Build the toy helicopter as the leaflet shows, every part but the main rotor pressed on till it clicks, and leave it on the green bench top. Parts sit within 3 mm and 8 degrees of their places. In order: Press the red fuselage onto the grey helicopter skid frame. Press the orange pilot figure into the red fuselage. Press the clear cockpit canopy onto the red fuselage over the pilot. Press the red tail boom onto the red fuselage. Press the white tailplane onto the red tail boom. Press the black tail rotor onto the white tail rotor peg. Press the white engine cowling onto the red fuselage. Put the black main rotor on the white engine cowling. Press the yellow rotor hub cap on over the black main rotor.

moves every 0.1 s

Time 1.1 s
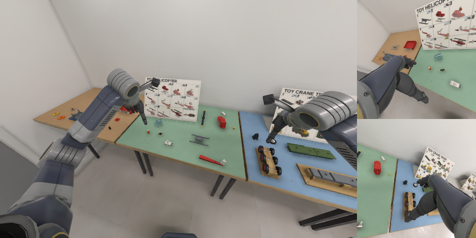C540 R594588332499599515565490575096t515488623i521606624m504606625r487607622l472604602e624574251 L454589359513599503549497413096t515512623i521394624m504394625r487393622l472396602e407584300

R499499499 L499500499
L500505497503500500500e495501496
L501513494506499501500e489504491
L501521490510498501500e487515485
L502526488514498502500e488524481
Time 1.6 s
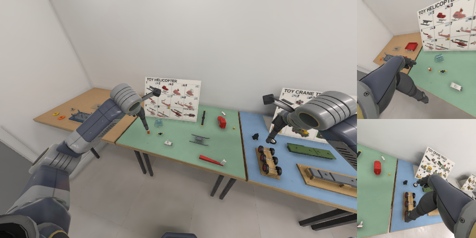C540 R594588332499599515565490575096t515488623i521606624m504606625r487607622l472604602e624574251 L455596357511598515550508414096t515512623i521394624m504394625r487393622l472396602e403587297

L502528487515497502500e491528479
L503529487515497502500e492530477
L503526488514498501500e496524479
R500500499 L502522490510498501500
L501514493506498500500
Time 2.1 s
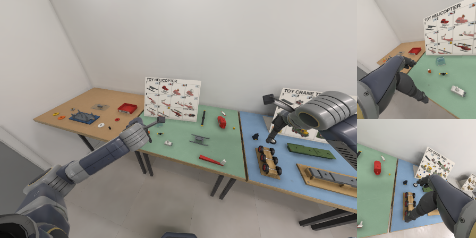C540 R594588332499599515565490575096t515488623i521606624m504606625r487607622l472604602e624574251 L456610352507592538553529421096t515512623i521394624m504394625r487393622l472396602e400600285

hold
L500501499
hold
hold
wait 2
L498499498
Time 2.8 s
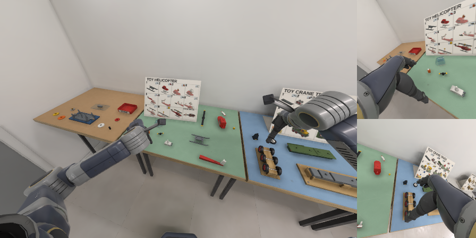C540 R594588332499599515565490575096t515488623i521606624m504606625r487607622l472604602e624574251 L456611352507592539554530421096t515512623i521394624m504394625r487393622l472396602e400602284

hold
hold
hold
L500499499 B503502498
B511506493
B521513487
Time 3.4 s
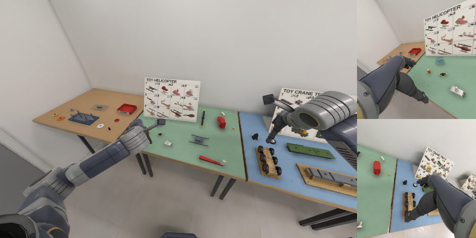C540 R594588333498599515565490575096t515488623i521606624m504606625r487607622l472604602e624574252 L456610352507592540554530421096t515512623i521394624m504394625r487393622l472396602e399602285

B531519481
L497502503500500500500 B540524476
B547527472
B552530469
L500500499 B554531467
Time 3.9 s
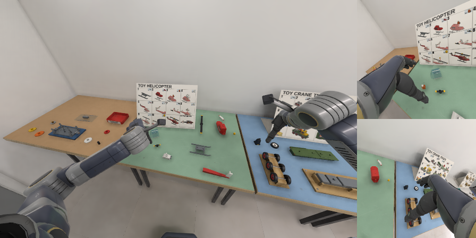C540 R594588333499599515565490575096t515488623i521606624m504606625r487607622l472604602e624574251 L456610352507592540554530421096t515512623i521394624m504394625r487393622l472396602e400602284

B555531466
B553530467
B549528470
B543525474
B535521478
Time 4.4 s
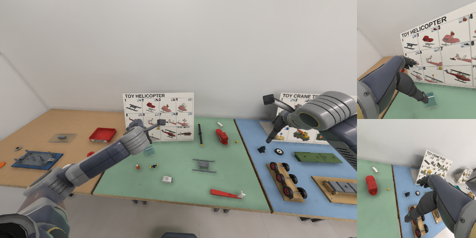C540 R595588332499599514565490575096t515488623i521606624m504606625r487607622l472604602e625574250 L456611351507592539554530421096t515512623i521394624m504394625r487393622l472396602e400602283

B526516484
B516510490
hold
hold
B500500500
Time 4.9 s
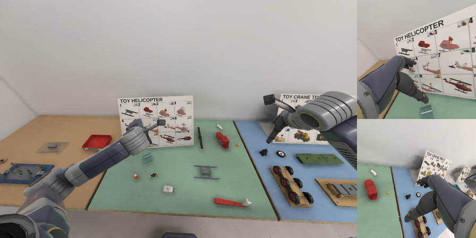C540 R594588332499599515565490575096t515488623i521606624m504606625r487607622l472604602e625574250 L456610351507592540554530421096t515512623i521394624m504394625r487393622l472396602e400602283

hold
Li501500500r500511501l500502501
Li502500500m501500500r500542494l502524507
Li502500500m502500500r502563467l506554496
Lr503550448l507561468
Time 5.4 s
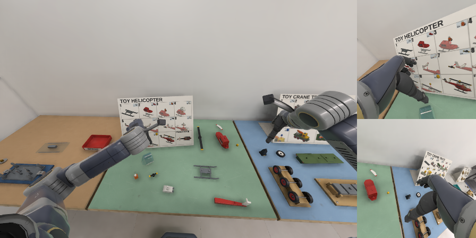C540 R594588332499599514565490575096t515488623i521606624m504606625r487607622l472604602e624574251 L456611351507592539554530421096t515512623i523395624m505394625r488438613l474424609e400602284

Lr502523457l505538455
Ll501511465
Ll500500486
Lt500499500i501502501m500501500r500499495l500499494
L507501500500502501500t500491501i500512501m500509500
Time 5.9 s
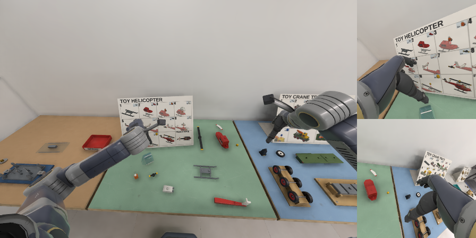C540 R594588332499599515565490575096t515488623i521606624m504606625r487607622l472604602e624574251 L456610352506592540554530421096t515512623i523395624m506394625r490460569l478462562e399602284

L518502500500506503500t500489501i500514501m500512500
L529504502500511505500t500486501i500511500m500512500
L537506503500515507500t500488500i500509499m500512500e513492517
L540506503500516508500t500494500i500504500m500505500e512490519
L538506503500516507500t500495500i500504500m500505500e513491517
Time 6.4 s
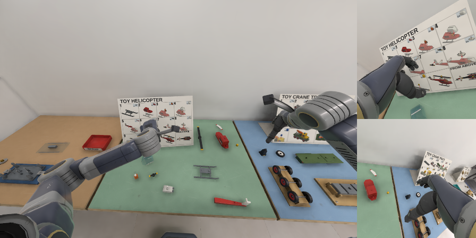C540 R594588332499599515565490575096t515488623i521606624m504606625r487607622l472604602e624574251 L473613353505592538532534412067t515494624i523413625m506411625r490460566l478461560e406599292

L535506502500517508500t500495500i500502500m500502500l501500499e512492514
L533505502501517508500t500487500i500506500m500506500r500500498l501500498e511491513
L532505502501517508500t500496500i500502500m500502500r500500499l500500499
L531504502500516508500t500503500i500499500r500500501l500500501
L530504502500516508500r500500501l500500501
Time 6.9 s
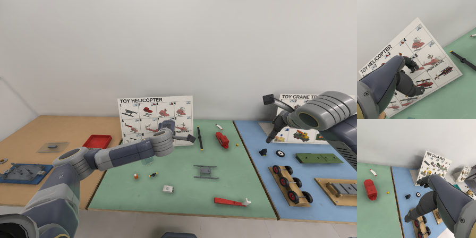C540 R594588332499599515565490575096t515488623i521606624m504606625r487607622l472604602e624574251 L491616355502593537498537407056t515487624i523416625m506415625r490460565l479461559e413594300

L530504502500517508500e511489511
L529504501501517508500e512488511
L529504501501516508500e513488511
L530505502501516508500e515489511
L530504502501516508500e516488511
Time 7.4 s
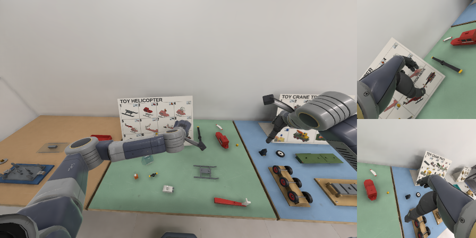C540 R594588332499599515565490575096t515488623i521606624m504606625r487607622l472604602e624574251 L508619357498593538463534414061t515491624i523415625m506415625r490460566l479461560e421588306

L529505501501516508500e516488510
L529504501501516508500
L530504502501516508500
L531505502501517508500
L532505502501517509500
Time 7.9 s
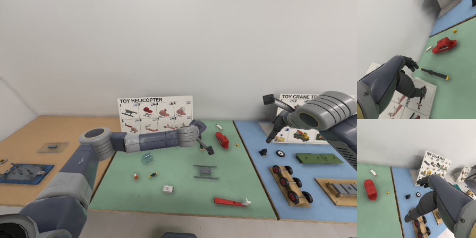C540 R594588332499599515565490575096t515488623i521606624m504606625r487607622l472604602e624574251 L525622358495592540433527430061t515491624i523415625m506415625r490460566l479461560e431581311

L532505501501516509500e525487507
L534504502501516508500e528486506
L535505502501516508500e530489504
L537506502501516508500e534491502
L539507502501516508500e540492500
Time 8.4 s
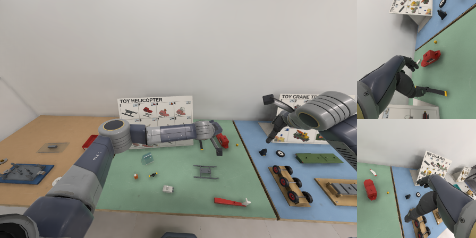C540 R594588332499599515565490575096t515488623i521606624m504606625r487607622l472604602e624574251 L545626360492590543412514455061t515491624i523415625m506415625r490460566l479461560e448575314

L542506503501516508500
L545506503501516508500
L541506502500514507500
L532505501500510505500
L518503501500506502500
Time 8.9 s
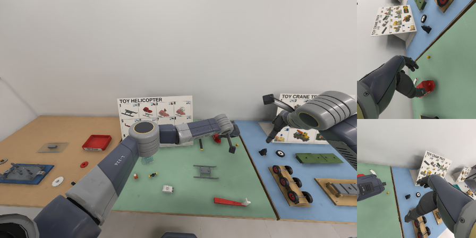C540 R594588332499599515565490575096t515488623i521606624m504606625r487607622l472604602e624574251 L567629362491588546402500480061t515491624i523415625m506415625r490460566l479461560e473574309

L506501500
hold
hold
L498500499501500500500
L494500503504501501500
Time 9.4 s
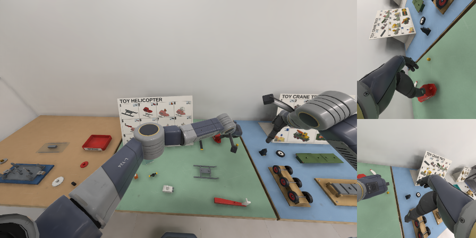C540 R594588332499599515565490575096t515488623i521606624m504606625r487607622l472604602e624574251 L569630363492588547402500482061t515491624i523415625m506415625r490460566l479461560e475575308

L489501508508501501500
L484502512512501502500e488497505
L482503513514501502500e486498505
L485502512513501502500e488500503
L488502509509501502500e493501502
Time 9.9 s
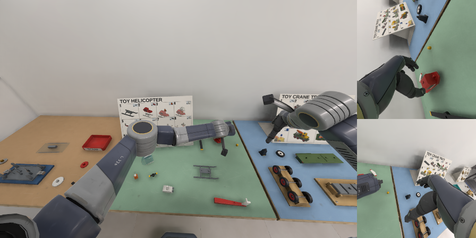C540 R594588332499599515565490575096t515488623i521606624m504606625r487607622l472604602e624574251 L562631370490576564401500484061t515491624i523415625m506415625r490460566l479461560e469574311

L494501504505501501500e498500501
L497500500502500500500
hold
hold
L498507503
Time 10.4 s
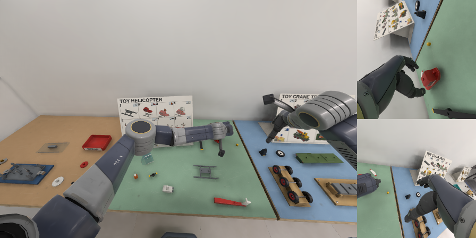C540 R594588332499599515565490575096t515488623i521606624m504606625r487607622l472604602e624574251 L560631371489573567401500485061t515491624i523415625m506415625r490460566l479461560e467574311

L498515506
L498519506
L498517505
L498513504
L499509502
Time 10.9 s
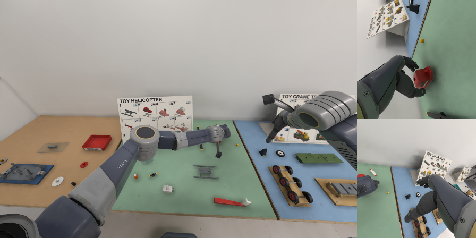C540 R594588332499599515565490575096t515488623i521606624m504606625r487607622l472604602e624574251 L560640375489573567401500485061t515491624i523415625m506415625r490460566l479461560e470579309

L498505500
hold
hold
L499499499
hold
Lt500495500i500504500m501504500
